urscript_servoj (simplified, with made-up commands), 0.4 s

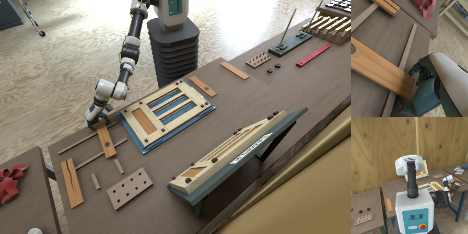R joints 47 29 46 -12 -75 64, 542 -608 841, 0 0 -100, 17 -99 0, 38, tips 16 10 124, 15 84 126, 6 43 74, -10 40 66, -21 39 59. Torso joints 317. Base. Camera 1184 -372 1560, -59 16 -79, 34 94 -6
servoj([0.8143, 0.5112, 0.8047, -0.2083, -1.3159, 1.1180])
rq_move(153)
set_thumb([0.016, 0.010, 0.124])
set_index([0.015, 0.084, 0.126])
set_middle([0.006, 0.043, 0.074])
set_ring([-0.010, 0.040, 0.066])
set_little([-0.021, 0.039, 0.059])
set_torso([0.317])
set_base([0.000, 0.000, 0.0000])

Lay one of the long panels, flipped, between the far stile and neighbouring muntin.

servoj([0.8130, 0.5111, 0.8066, -0.2080, -1.3173, 1.1184])
rq_move(173)
set_thumb([0.015, 0.015, 0.124])
set_index([0.015, 0.079, 0.125])
set_base([0.000, 0.000, -0.0003])
